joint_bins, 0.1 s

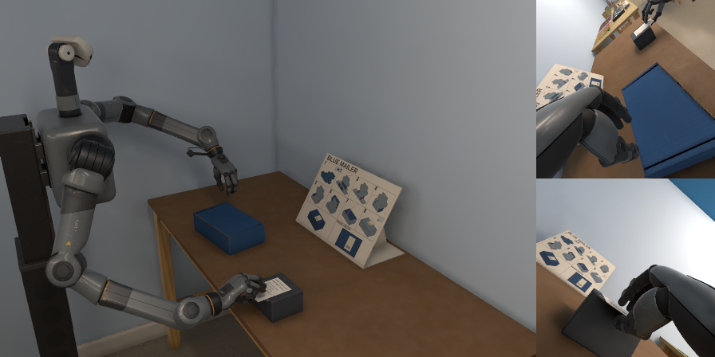R joints -29 13 15 88 -29 39 45, 428 -444 879, 82 4 -58, 58 5 82, 15, tips 17 32 123, 25 63 125, 6 63 124, -13 40 67. L joints 62 62 -80 81 -58 41 115, 583 134 955, 7 1 -100, -28 96 -1, 35, tips 16 -21 124, 26 -73 125, 6 -72 125, -13 -40 67. Torso joints 741. Base. Camera -121 -1599 1759, 42 82 -38, 89 -46 -2

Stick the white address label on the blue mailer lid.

128 128 128 128 128 128 128 21 128 130 128 128 127 128 128 127 128 128 128 128 128 128 128 128 128 128 128 94 128 128 128 128 128 128 128 128 128 128 128 128 128 128 128 128
